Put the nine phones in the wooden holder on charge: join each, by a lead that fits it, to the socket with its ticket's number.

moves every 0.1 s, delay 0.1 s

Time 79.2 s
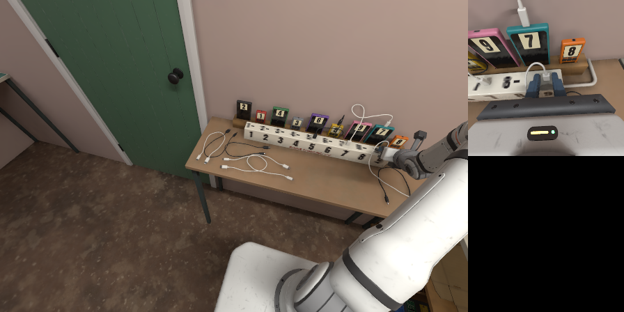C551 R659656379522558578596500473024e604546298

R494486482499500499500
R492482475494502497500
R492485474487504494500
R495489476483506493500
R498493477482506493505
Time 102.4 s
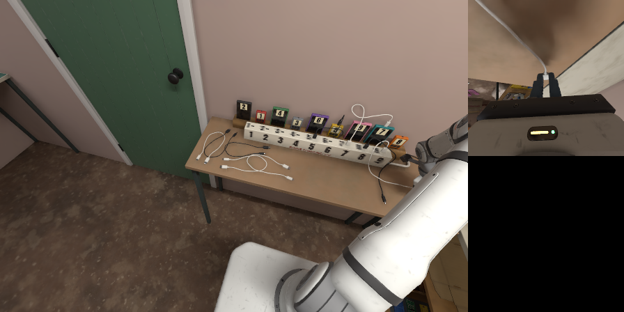C551 R685665330546585476582469547011e608552302

R487483510530513495500
R486483511530513498500
R485483511530513501500
R485483511531513503500
R485484512531512505500
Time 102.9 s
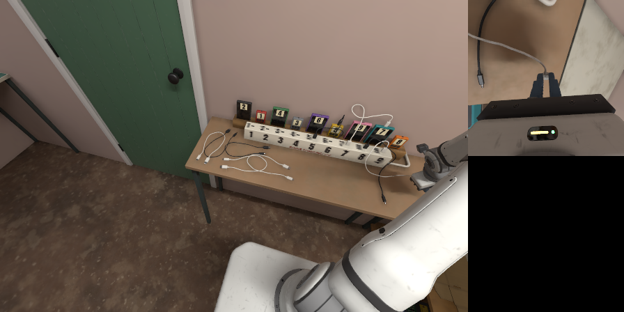C551 R678656335550586511586450504011e600538291

R484485512530512508500
R484485512529512510500
R483485513528511512500
R481484514528510515500
R479483515527509518500
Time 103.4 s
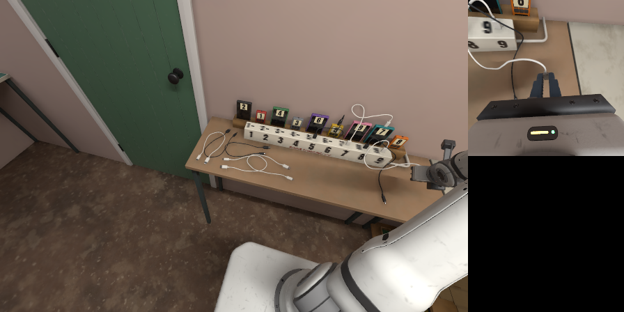C551 R669648341542579545589473463011e595531283

R477480517526508519500
R475478520525507521500
R471474524524505521500
R467470527522502520500
R464467530517499515500
